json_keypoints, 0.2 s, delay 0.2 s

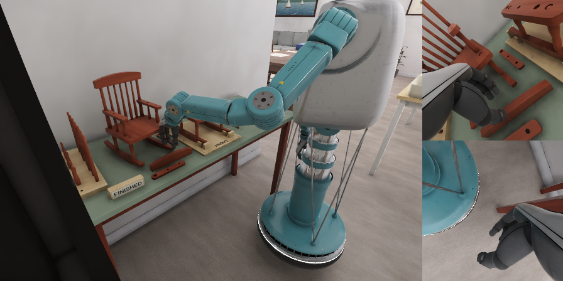R 37 -299 467, -66 -6 -75, 74 7 -67, 24, tips 15 19 124, 16 74 126, 6 43 74. L 547 410 810, 0 -1 -100, -94 34 0, 30, tips 15 -24 125, 24 -70 126, 6 -70 125. Base. Camera 49 1034 1260, 39 -78 -49, -89 -45 0
{"right": {"points": [116.3, -291.7, 556.8, 20.2, -300.1, 482.1, 53.2, -297.2, 452.6], "thumb": [15.2, 19.4, 124.2], "index": [15.6, 74.1, 125.7], "middle": [6.3, 43.5, 74.5]}, "left": {"points": [547.9, 411.0, 929.5, 523.7, 418.5, 809.6, 571.2, 401.5, 809.5], "thumb": [14.7, -24.2, 124.7], "index": [24.2, -69.7, 125.7], "middle": [6.1, -69.6, 125.4]}, "base": [0.0, 0.0, 0.000]}

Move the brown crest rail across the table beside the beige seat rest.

{"right": {"points": [116.1, -291.9, 557.0, 20.0, -300.5, 482.3, 53.1, -297.5, 452.6], "thumb": [15.0, 19.0, 125.0], "index": [15.5, 74.3, 125.7], "middle": [6.3, 43.5, 75.0]}, "left": {"points": [548.0, 410.8, 904.2, 523.9, 418.8, 784.2, 571.1, 401.8, 784.1], "thumb": [14.6, -24.4, 124.8], "middle": [6.1, -69.8, 125.5]}, "base": [0.0, 0.2, 0.000]}
